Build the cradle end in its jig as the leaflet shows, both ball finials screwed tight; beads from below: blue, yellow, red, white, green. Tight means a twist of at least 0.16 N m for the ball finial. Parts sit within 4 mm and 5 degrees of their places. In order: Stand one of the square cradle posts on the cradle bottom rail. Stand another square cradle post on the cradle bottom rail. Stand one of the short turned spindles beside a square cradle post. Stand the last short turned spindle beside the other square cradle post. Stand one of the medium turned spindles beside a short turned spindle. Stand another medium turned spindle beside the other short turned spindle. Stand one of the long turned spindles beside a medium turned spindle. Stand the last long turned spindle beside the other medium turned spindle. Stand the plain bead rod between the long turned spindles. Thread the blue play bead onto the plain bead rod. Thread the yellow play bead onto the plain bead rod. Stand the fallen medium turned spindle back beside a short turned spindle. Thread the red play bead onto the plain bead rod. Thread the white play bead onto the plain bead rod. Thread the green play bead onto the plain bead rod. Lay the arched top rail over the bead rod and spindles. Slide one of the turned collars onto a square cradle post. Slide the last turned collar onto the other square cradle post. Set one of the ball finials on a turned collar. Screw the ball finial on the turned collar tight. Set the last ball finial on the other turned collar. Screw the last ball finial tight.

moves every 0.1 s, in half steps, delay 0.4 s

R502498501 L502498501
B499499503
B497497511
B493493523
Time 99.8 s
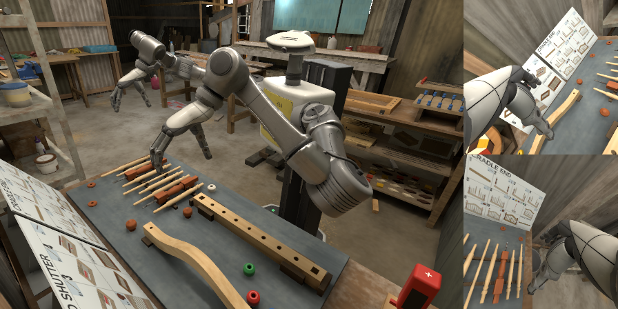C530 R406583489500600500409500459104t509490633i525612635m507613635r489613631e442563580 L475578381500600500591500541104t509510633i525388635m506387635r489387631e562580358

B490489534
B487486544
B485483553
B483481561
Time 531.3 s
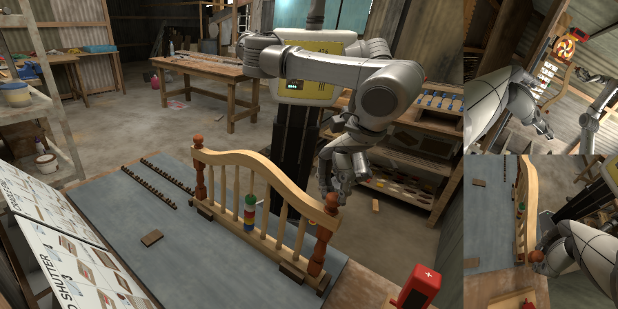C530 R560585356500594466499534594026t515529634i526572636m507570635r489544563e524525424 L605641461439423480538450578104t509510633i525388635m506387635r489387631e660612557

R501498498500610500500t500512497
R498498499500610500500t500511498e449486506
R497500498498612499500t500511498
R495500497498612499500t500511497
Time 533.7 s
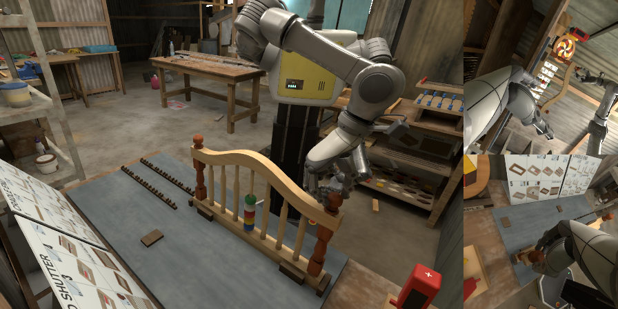C530 R559585356533594489411535529025t515530634i526571635m507570635r488547560e523505427 L604641461439423480538450578104t509510633i525388635m506387635r489387631e660612556

Rt500498500i500501500m500501500
Rt499495500i499505500m500504500
Ri499505500m500507500r500498505
Rr500499505
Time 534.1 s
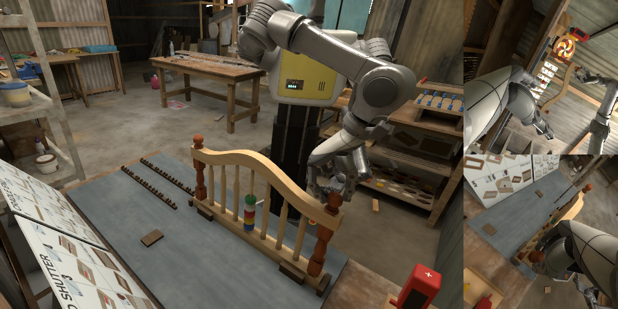C530 R559585356529594482420534549028t515528634i526573635m507572635r488547560e526506427 L604641460439423480538450578104t509510633i525388635m506387635r489387631e660612556

Rm500502500r500499506
R498498503500490500500r501499505
R496498502500474500500r501499505
R496498500498444499500r500499504
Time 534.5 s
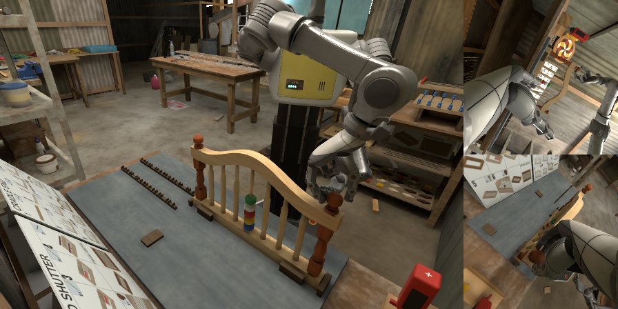C530 R560585356529594482420534549038t514523634i526577635m507578635r489546563e526506427 L605641460439423480538450578104t509510633i525388635m506387635r489387631e660612557

R497498498498414499500r500499502
R499498497500398500500e464488505
R499498497500394500500
R502498497498394499500
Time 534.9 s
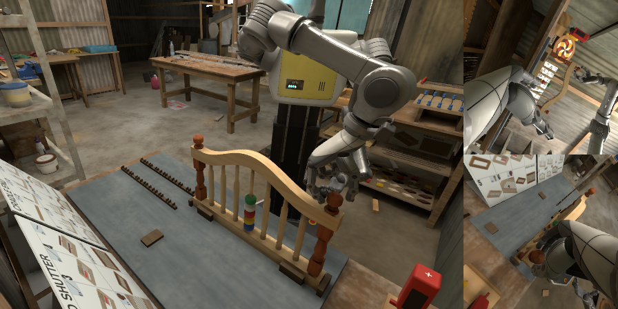C530 R559585356532594487413534537039t514523634i525578635m507578635r489544570e523505427 L605641460439423480538450578104t509510633i525388635m506387635r489387631e660612557

R502498497499394497500e455502505
R501498498499392497500
R503498499498392499500
R504498500498394499500e464516501
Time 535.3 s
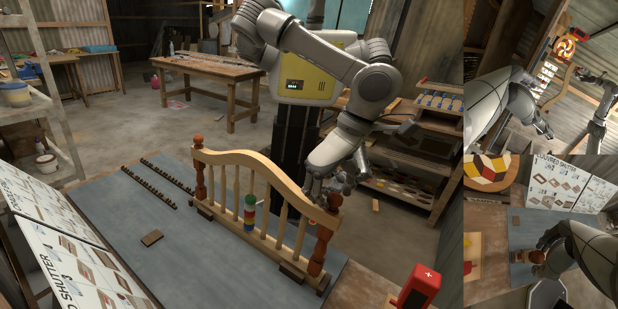C530 R560585355532594513412534466039t514523634i525578635m507578635r489544571e514504428 L604641461439423480538450578104t509510633i525388635m506387635r489387631e660612557

R506498501499394497500
R505498503499394497500
R504500505499394497500e483532497
R504498505498394499500
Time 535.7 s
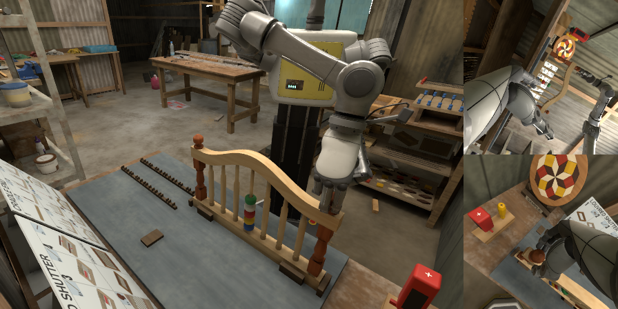C530 R560585355512594532465535413039t514523634i525578635m507578635r489544571e505506429 L604641461439423480538450578104t509510633i525388635m506387635r489387631e661612557

R504498505498392499500
R503498507500394500500
R502498508500394500500e525534490
R501498510501392498500
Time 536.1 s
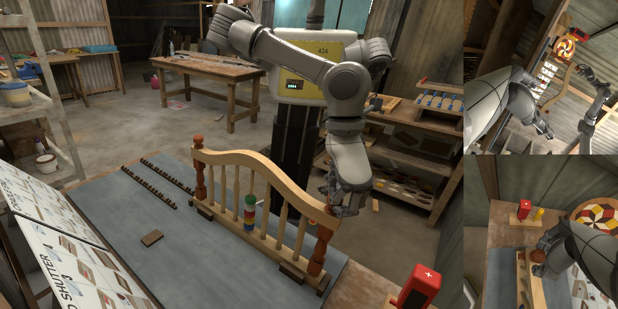C530 R560585355485594531540535415039t514523634i525578635m507578635r489544571e501512428 L604641460439423480538450578104t509510633i525388635m506387635r489387631e660612557

R499498509500392500500
R496500510500392500500e551524490
R496498510500392500500e557512491
R496498510499392502500
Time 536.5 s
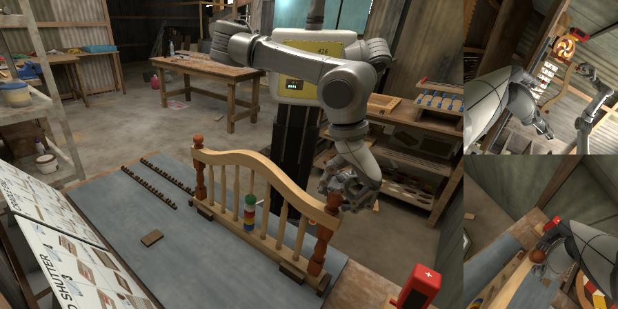C530 R560585356468594511589534470039t514523634i525578635m507578635r489544571e505520426 L604641460439423480538450578104t509510633i525388635m506387635r489387631e661612557

R495498508501392503500
R493498507501392503500
R493498507499394502500e544502497
R491500506499394502500t501503500i500496500m500496500e533498500 Le500500500
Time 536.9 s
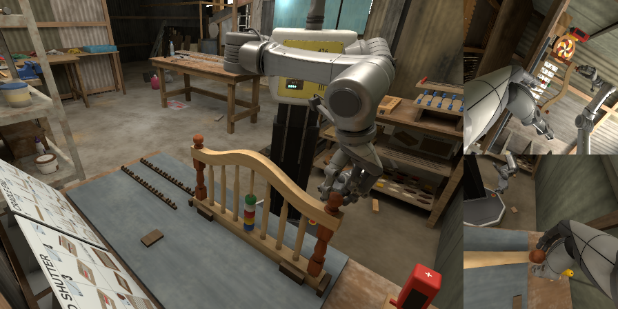C530 R560585356471594483583533545039t514523634i525578635m507578635r489543571e514524425 L604641460439423480538450578104t509510633i525388635m506387635r489387631e660612557

R491496504499394502500t501504500i500495500m500495500e520500498
R492496502499414502500i500495500m500495500e510498499
R493500503500444504500t500503500i500495500m500495500
R496496502499472502500t500503500i500495500m500495500
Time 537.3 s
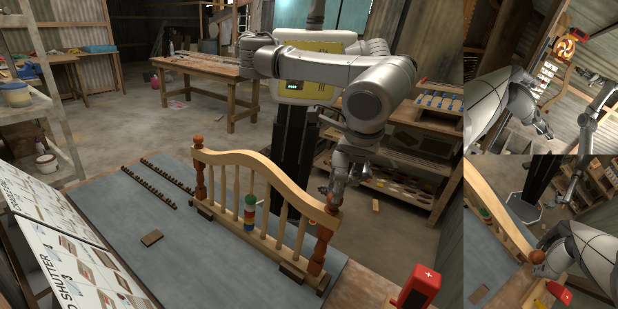C530 R560585356493594467524534591039t514523634i525578635m507578635r489543571e522525425 L604641460439423480538450578104t509510633i525388635m506387635r489387631e661613557

R498498503499490502500t500500501i500495500m499500500
Rt500502499i500498499m500499499
R499498502t500507499i499497499m500497499r500500498
Rt501509498m500496499r500500497
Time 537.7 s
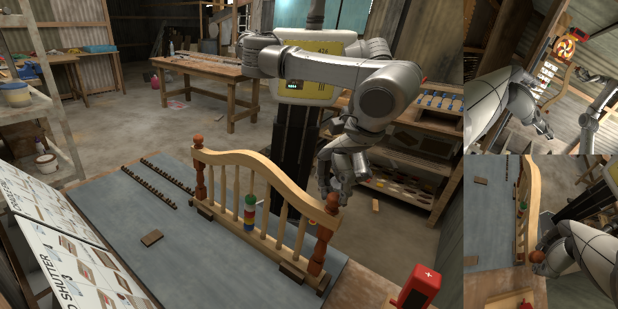C530 R560585356511594468472534590029t515527634i526572636m507572635r489543571e522525424 L604641460439423480538450578104t509510633i525388635m506387635r489387631e660612556

Rt500507499m500497499r500500497
R500498504500510500500t500507499i499495499m500495499r500500497
R500498504500528500500t500507499r500500497
R502498504500558500500r500500497
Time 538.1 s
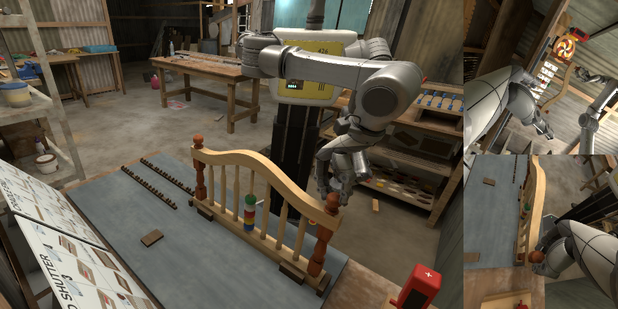C530 R560585356511594468470534589027t515528634i526571636m507571635r489544570e522525424 L604641461439423480538450578104t509510633i525388635m506387635r489387631e660612556

R505498503500588500500t500508498r500501497e505500503
R503500502500606500500t501509498i500495499r500501497
R503500499498610499500t501511497i500494498m500495498r500501497
R503500499499610497500t501510498e464500501
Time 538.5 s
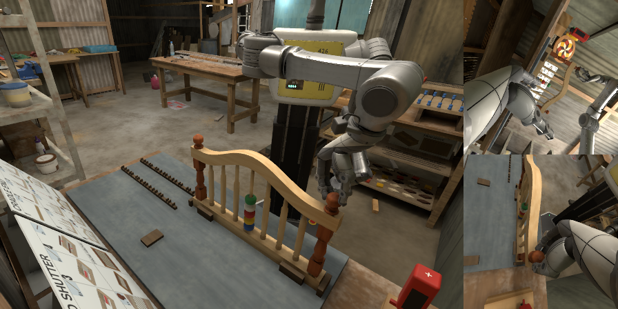C530 R560585356506594467485534593027t515528634i525570636m507570635r489544566e523525424 L604641461439423480538450578104t509510633i525388635m506387635r489387631e660612556

R501498498501610498500t501510498r500501498
R501498498500612500500t501510498e453490504
R501500498498612499500t501511497r500502499
R498500499499610497500t501511497e443484509
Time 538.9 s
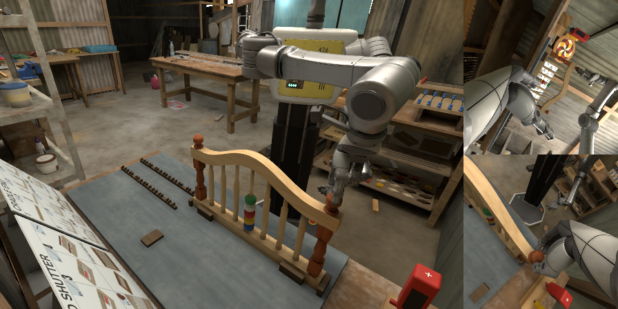C530 R560585356480594472555534576026t515528634i526570635m507570635r489545562e519525424 L605641460439423480538450578104t509510633i525388635m506387635r489387631e660612556

R495498497499610497500t501510497
R495500497498610499500t501510498m499495498e459472510
R494500499498610499500t500509498
R491498499498610499500e478460510
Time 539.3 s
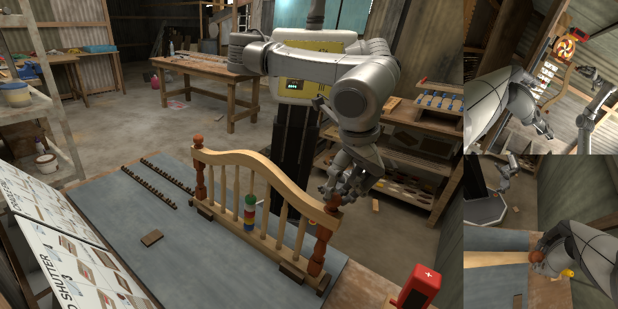C530 R561585356465594497593535509025t515529634i526570635m507570635r489546560e508522426 L605641460439423480538450578104t509510633i525388635m506387635r489387631e660612557

R491500499500610500500
R492500502499610502500
R492500502499610502500
R491500504499612502500t501510498e522468502
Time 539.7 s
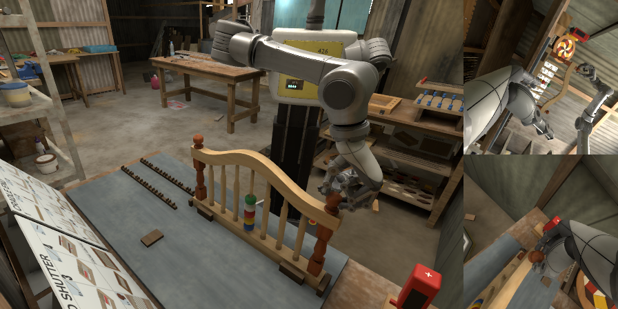C530 R560585355475594524569534437025t515529634i526570635m506570635r489547560e502514428 L604641460439423480538450578104t509510633i525388635m506387635r489387631e660612557

R491500504499610502500t501510498i498495499e532470501
R492500505499610502500t500510498e539480498
R491500506501610503500t501510498e544488497
R493500507502610501500t500510498e548494495
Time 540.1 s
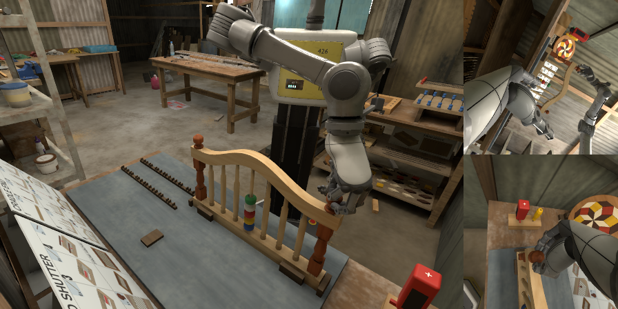C530 R560585355501594535499535406025t515529634i526570635m506570635r489547560e503507429 L604641461439423480538450578104t509510633i525388635m506387635r489387631e660612556

R495500508502612501500t500510498e551500494
R496500510501612503500t500510498e554506493
R498500511502610504500t500510498e555512495
R501500510503610502500t500510498e554518496
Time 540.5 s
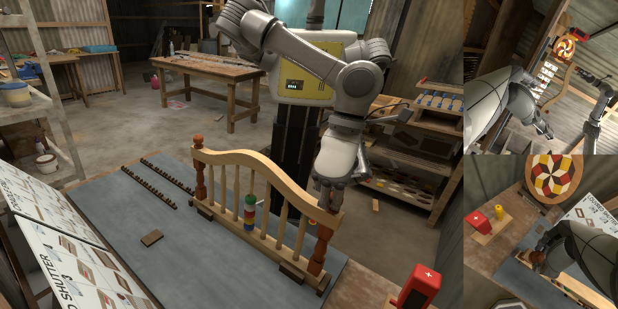C530 R560585355527594522430535438025t515529634i525570635m506570635r489547560e511503428 L604641461439423480538450578104t509510633i525388635m506387635r489387631e660612557

R501500510502610501500t500509498m500496499e552522492
R502500508502586501500t500503499i500497499m500498499e544516497
R502502508502556501500t500499500i500499500m500499500e559492504
R500500504502530501500i499500500m500500499e556486509
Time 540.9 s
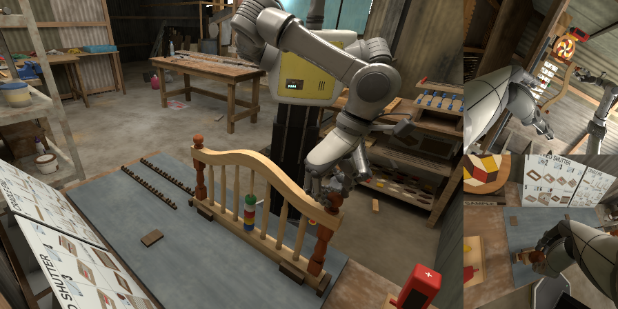C530 R559585356535594495407535512025t515529634i525570635m506570635r489547560e522505427 L604641461439423480538450578104t509510633i525388635m506387635r489387631e660612556

Rt500499500i500501500m500501500
Ri500501500m500501500
Rt500498500i500502500m500501500
R498500503500500500500t499495500i499507500m500506500r500499502
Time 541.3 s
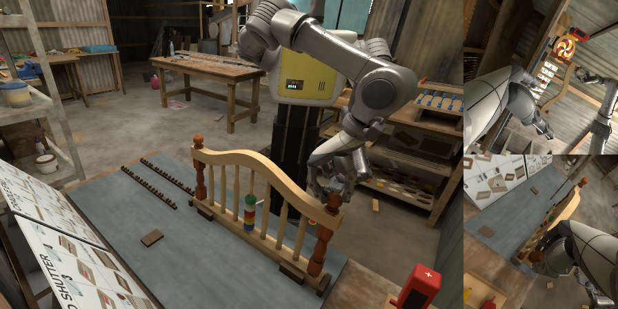C530 R559585356527594477429535561027t515528634i526571635m506571635r489547560e532503428 L604641461439423480538450578104t509510633i525388635m506387635r489387631e660612557

Rt499496500i500507500m500507500r500498505
Ri500504500m501505500r500499506
R498498503500496500500m501501500r500499506
R496498502500484500500i500499500r500499505
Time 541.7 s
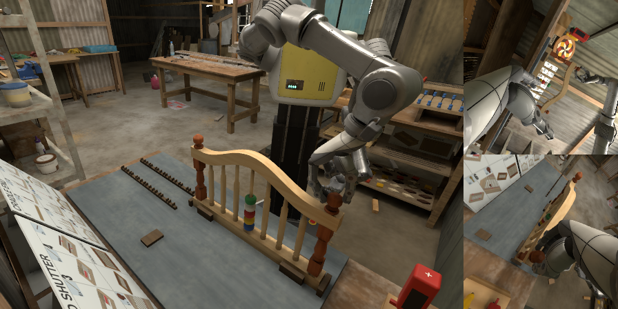C530 R559585356526594477430534562030t515526634i526573636m506573635r489547560e533503428 L604641460439423480538450578104t509510633i525388635m506387635r489387631e660612557

R496498502500466500500r500498504
R496498500500434500500
R497498498498404499500e468478501
R498498496498392499500r500500501
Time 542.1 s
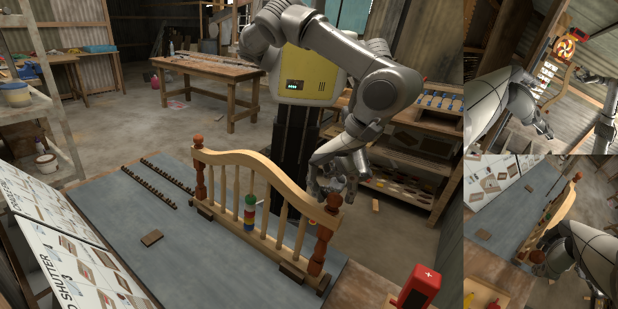C530 R560585356526594478428534561040t514523634i525579636m507579635r489545568e532503428 L605641460439423480538450578104t509510633i525388635m506387635r489387631e660612557

R499498497498390499500e459480505
R500498496498390499500
R502496497498390499500
R504498498498388499500e450504501
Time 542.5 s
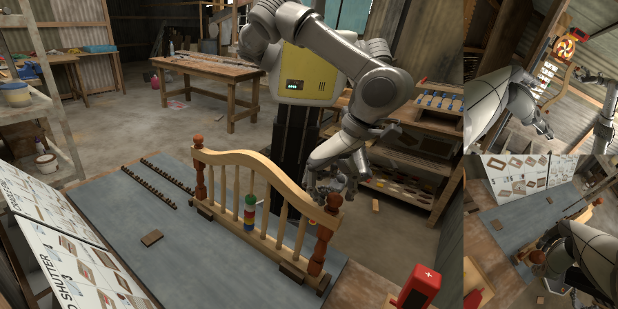C530 R559585355534594496407534512039t514523634i525578636m507578635r489543571e525499429 L604641460439423480538450578104t509510633i525388635m506387635r489387631e660612557

R504498498498388499500
R504498500499390497500
R504498500499390497500e457526497
R503498502499390497500
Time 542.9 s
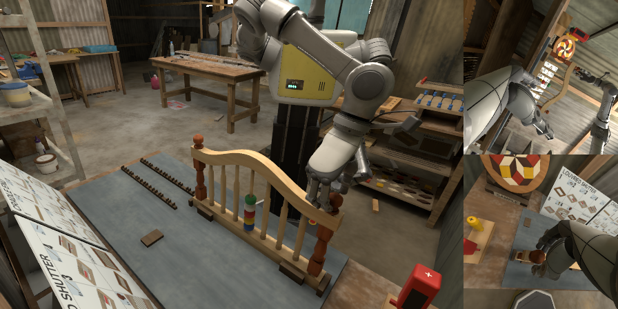C530 R560585355526594523429534439039t514523634i525578636m507578635r489543571e515498430 L604641460439423480538450578104t509510633i525388635m506387635r489387631e660612557

R505498503498390499500
R504498505498390499500e479546492
R503498507501392498500
R502498508501390498500
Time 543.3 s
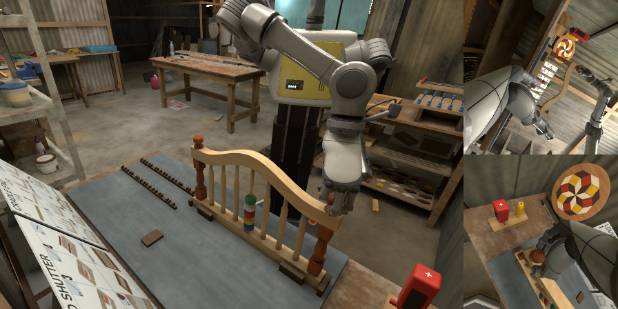C530 R560585355500594535499535406039t514523634i525578636m507578635r489543571e506503429 L604641461439423480538450578104t509510633i525388635m506387635r489387631e660612557

R502500508501388498500e519548488
R500500507500388500500
R499498509500390500500
R498498511500390500500e549530490
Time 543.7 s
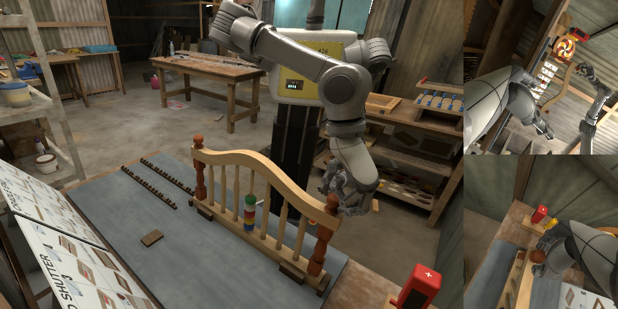C530 R560585356475594524569535436039t514523634i525578636m507578635r489543571e503513428 L604641461439423480538450578104t509510633i525388635m506387635r489387631e660612557

R498498511500390500500e557518491
R496498510500390500500e558518494
R495498508500390500500e557514496
R493498507499388502500e552510497
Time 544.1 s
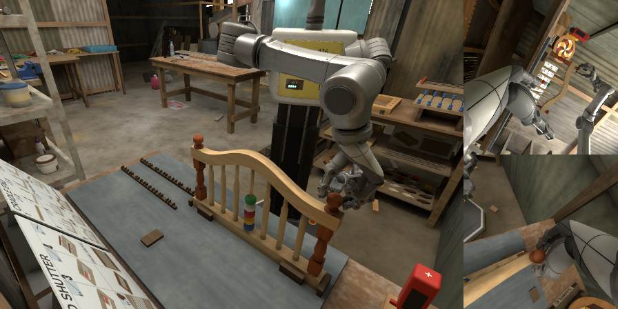C530 R560585356466594497594534509039t514523634i525578636m507578635r489543571e510521425 L604641460439423480538450578104t509510633i525388635m506387635r489387631e660612557

R492498505498390503500t500501500i500498500m500499500e543506499
R491498504498390503500t501504501i500494500m500496501e532502499
R491498504501394503500
R493496503501420503500t501505500i500494500m500495500
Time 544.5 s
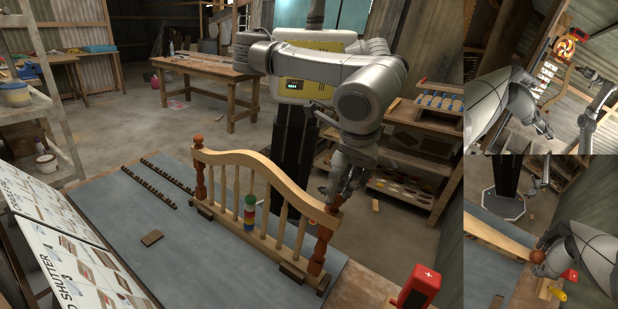C530 R560586356481594472556533576039t514523634i525578636m507578635r489543571e520523425 L604641460439423480538450578104t509510633i525388635m506387635r489387631e660612557

R496498502499452502500t501506500i500499500m500494500
R496498502499478502500t500502500m500494500
Ri500497499m500499499
Rt501506499i500495499m500498499r500500499
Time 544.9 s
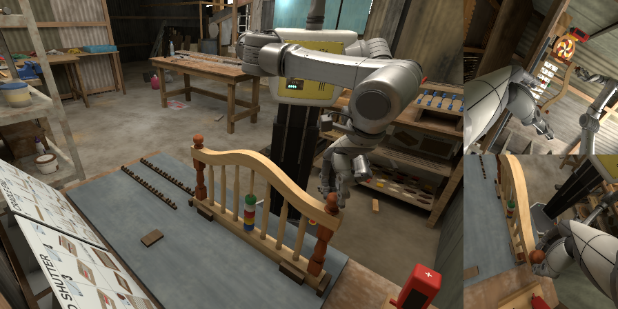C530 R560586356507594467485534593032t515526635i526573636m507575636r489543571e523524425 L604641461439423480538450578104t509510633i525388635m506387635r489387631e660612557

Rt501511497i499493498m500497498r500500497
R498498503500502500500t501510498i499494499
R498498503500514500500t501510498i499494499m500495499r500500497
R500498504500534500500t501510498r500500497
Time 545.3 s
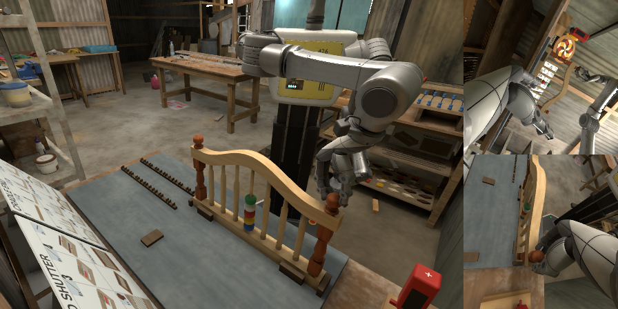C530 R560585356511594468471534589028t515527635i526572636m507571635r489543571e523524425 L604641461439423480538450578104t509510633i525388635m506387635r489387631e660612557

R502498504500566500500t501510498r500500497e508498503
R503498502499592502500
R503500502500604500500t501511497i499494498m499496498r500501497
R503500502500608500500t501512497i499493498m499495498e477498502
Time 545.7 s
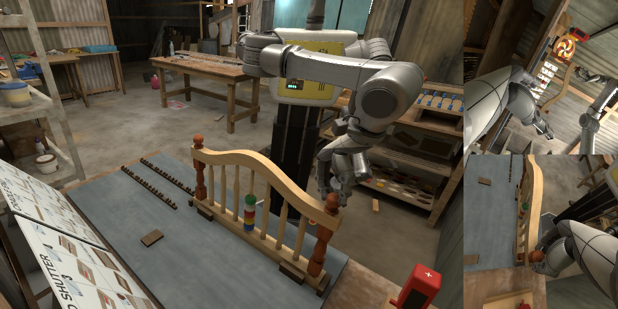C530 R560585356507594467482534592027t515528635i526572636m507571636r489543567e523524424 L604641460439423480538450578104t509510633i525388635m506387635r489387631e660612557

R503498499498608499500t501513497r500501497
R501498498498608499500t501514497r500501497
R500498500499606497500t501514497e448488503
R499498497499606497500t501513497r500501499
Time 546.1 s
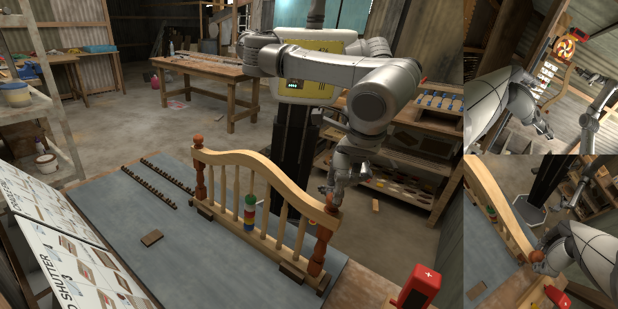C530 R560586356481594471550534580026t515528634i526571635m506570635r489544564e521524425 L604641460439423480538450578104t509510633i525388635m506387635r489387631e660612556

R498498496498608499500t501513497r500501499e453476508
R497498498498606499500t501513497
R496498500498606499500t501513497m500495498e464466508
R494498499498608499500t501513497
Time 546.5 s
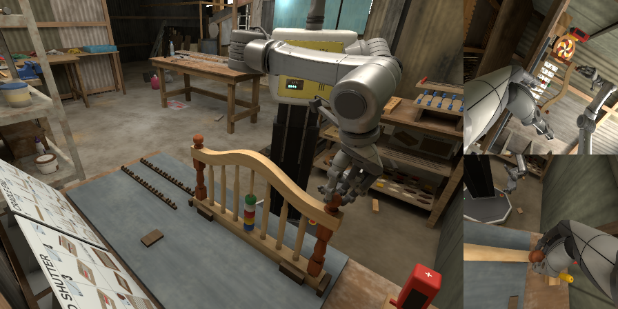C530 R560585356466594494592534518026t515529634i526571636m506571635r489545561e511521425 L604641460439423480538450578104t509510633i525388635m506387635r489387631e660612557

R492500497498608499500t501513497e487456509
R493498500498606499500t501512497i498493498e499452509
R493498500500606500500t501512497
R492500502500608500500t500512497e520460506
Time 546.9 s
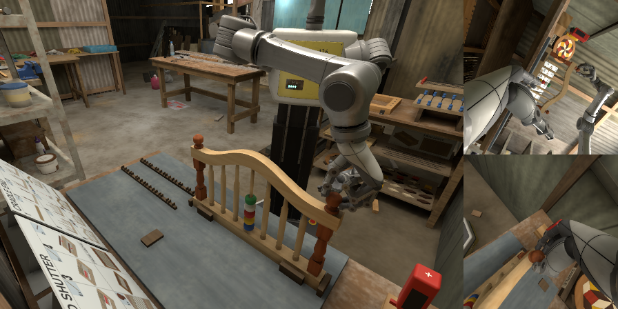C530 R560585355472594521576535445026t515529634i526571636m506571635r489546560e504513427 L604641460439423480538450578104t509510633i525388635m506387635r489387631e660612557

R492500502499608502500t500513497
R492498505499606502500t500513497e538468503
R492498505499606502500t500513497e546474503
R492500505501608503500t500513497e548484502
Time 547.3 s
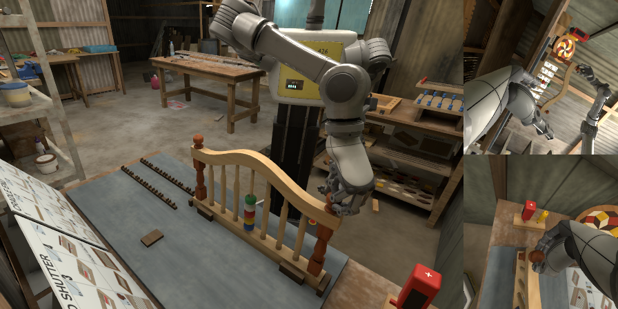C530 R560586355497594535513535407026t515529634i525571635m506570635r489546560e505504429 L604641461439423480538450578104t509510633i525388635m506387635r489387631e660612557

R494498506501608503500t500513497e553492498
R495498508501606503500t500513497e554500496
R496500510501606503500t500513497e554508496
R496498510502606501500t500513497e552516492
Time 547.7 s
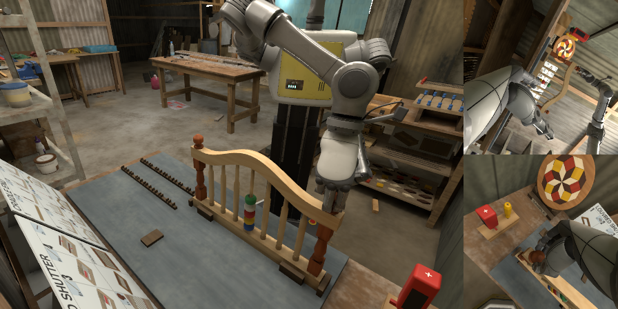C530 R560586355523594527441535428026t515529634i525571635m506570635r489546560e514498430 L604641461439423480538450578104t509510633i525388635m506387635r489387631e660612557

R499498509502608501500t500513497e551522494
R501500510502602501500t500510498i500495499m500496499e546526494
R502498508502576501500t500503500i500498500m500499500e538524493
R501498506502548501500t500499500i499500500m500501500
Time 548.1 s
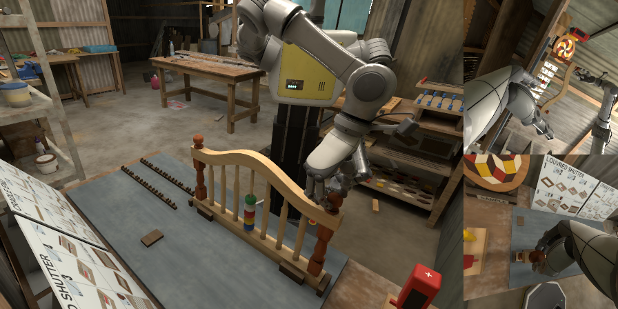C530 R559586355535594502407535493026t515529634i525571635m506571635r489546560e524498429 L604641461439423480538450578104t509510633i525388635m506387635r489387631e660612557

R500500504502524501500i499500500
Rt500499500i500501500
Rt500499500m500501500
Rt500497500i500503500m500503500
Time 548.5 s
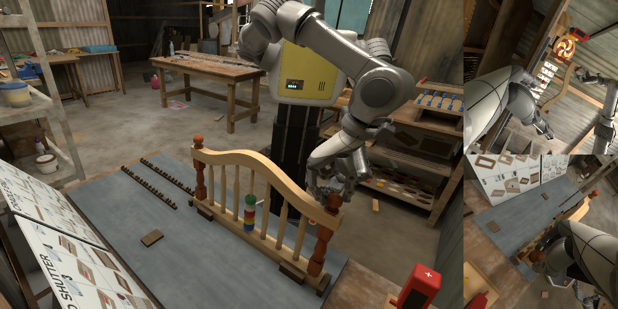C530 R559585356530594482419535547028t515528635i526572636m506572636r489546560e531501429 L604641461439423480538450578104t509510633i525388635m506387635r489387631e660612557

Rt499494499i500506499m500506499r500499503
Rt499496500m500505500r500498506
Rt500499500i500502500r500498508
R496496502500494500500r500499506
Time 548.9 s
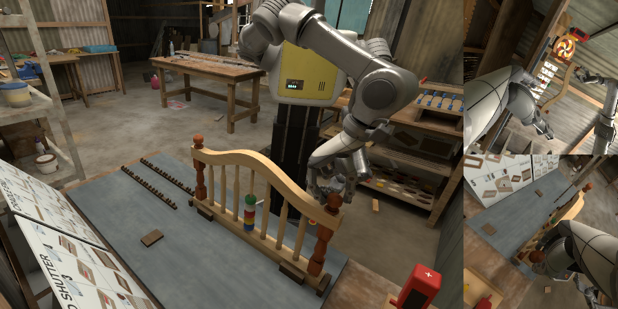C530 R560586356529594482420534549032t514526635i526574636m506574635r489546560e531502429 L604641460439423480538450578104t509510633i525388635m506387635r489387631e660612557

R497496501500480500500r500499505
R497498501500460500500
R497500498498426499500r500500502
R498498496498400499500e462480504
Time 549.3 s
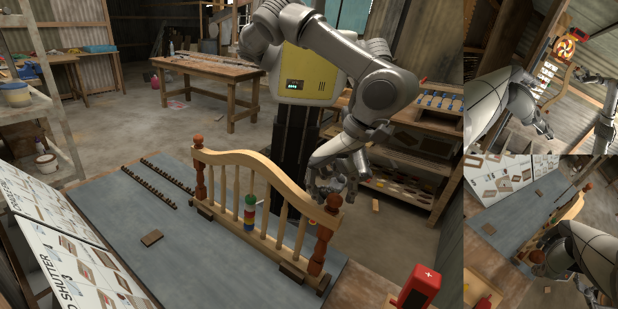C530 R560586356530594483419534548040t514523634i526579635m506578635r489544568e531502429 L605641460439423480538450578104t509510633i525388635m506387635r489387631e660612557

R499496497498390499500
R499496497498388499500e453488504
R502498497498388499500
R504498498498388499500e450504501
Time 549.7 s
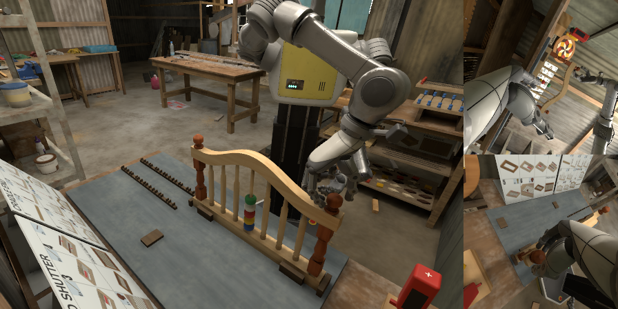C530 R560586355534594500406534502039t514523634i526578636m506578635r489543571e525499429 L604641460439423480538450578104t509510633i525388635m506387635r489387631e660612557

R503498499498388499500
R504498500499388497500e452520498
R503498502499388497500
R503498502498388499500
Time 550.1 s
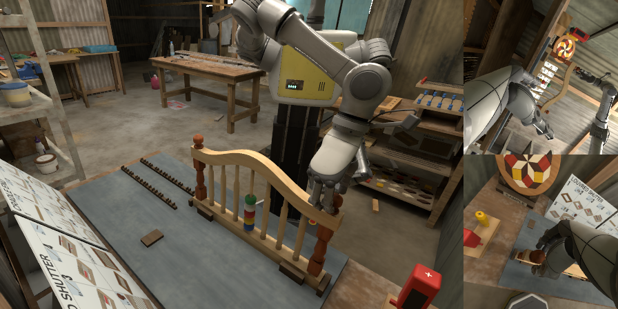C530 R560586355523594526437534430039t514523634i526578636m506578635r489544571e515498430 L604641461439423480538450578104t509510633i525388635m506387635r489387631e660612557

R505500503498388499500e471544494
R504498505501388498500
R503498507501388498500
R502500508501388498500e509548489
